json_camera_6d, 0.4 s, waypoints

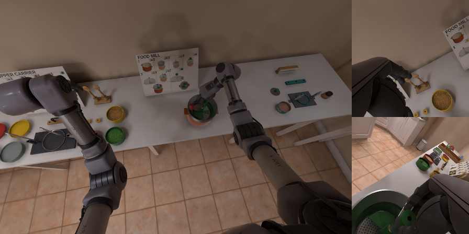R 172 -91 830, 0 41 91, -94 31 -14, 25, tips 15 26 125, 22 66 126, 5 66 126, -12 43 56, -28 40 51. L -374 -62 538, 0 40 92, 35 86 -38, 96, tips 15 12 123, 26 -105 124, 5 -106 125, -16 -106 122, -40 -102 103. Base. Camera 930, 0 -40 -92
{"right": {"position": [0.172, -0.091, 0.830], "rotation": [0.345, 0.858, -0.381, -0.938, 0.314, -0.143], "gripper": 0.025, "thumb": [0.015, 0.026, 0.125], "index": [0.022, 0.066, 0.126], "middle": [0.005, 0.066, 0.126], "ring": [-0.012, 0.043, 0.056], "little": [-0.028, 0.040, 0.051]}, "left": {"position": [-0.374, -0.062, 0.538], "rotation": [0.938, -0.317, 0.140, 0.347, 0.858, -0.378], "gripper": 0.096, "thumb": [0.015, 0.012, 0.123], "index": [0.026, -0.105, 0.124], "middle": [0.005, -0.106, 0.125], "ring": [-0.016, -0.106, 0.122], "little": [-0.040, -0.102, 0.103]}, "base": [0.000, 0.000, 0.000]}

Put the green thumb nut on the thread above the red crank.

{"right": {"position": [0.172, -0.087, 0.839], "rotation": [0.338, 0.860, -0.382, -0.941, 0.307, -0.140], "gripper": 0.010, "thumb": [0.016, 0.037, 0.122], "index": [0.021, 0.059, 0.124], "middle": [0.005, 0.060, 0.123], "ring": [-0.012, 0.043, 0.056], "little": [-0.028, 0.040, 0.051]}, "left": {"position": [-0.374, -0.062, 0.538], "rotation": [0.938, -0.318, 0.140, 0.347, 0.858, -0.378], "gripper": 0.096, "thumb": [0.015, 0.012, 0.123], "index": [0.026, -0.105, 0.124], "middle": [0.005, -0.106, 0.125], "ring": [-0.016, -0.106, 0.122], "little": [-0.040, -0.102, 0.103]}, "base": [0.000, 0.000, 0.000]}
